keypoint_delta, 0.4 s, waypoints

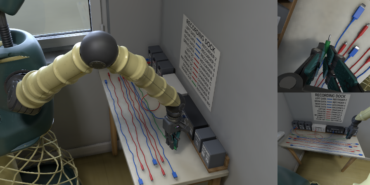R 150 1069 1091, 0 100 0, -87 1 -49, 8. Base. Camera 1904, 0 59 81, 100 0 0

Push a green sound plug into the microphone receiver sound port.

R512493488490501501511500499 B500500500
